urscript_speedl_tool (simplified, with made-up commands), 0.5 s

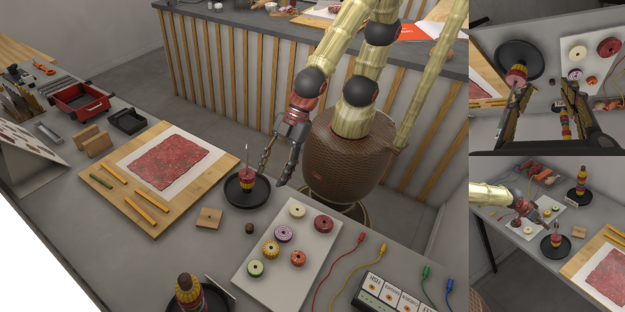R 89 621 589, -35 86 -36, 72 1 -69, 64. Base. Camera 759, -3 68 73, 100 4 0

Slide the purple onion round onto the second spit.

speedl(in_tool([-0.054, 0.172, 0.110, -0.15, 0.06, -0.26]), a=5)
rq_move(131)
set_base([0.000, 0.000, 0.000])
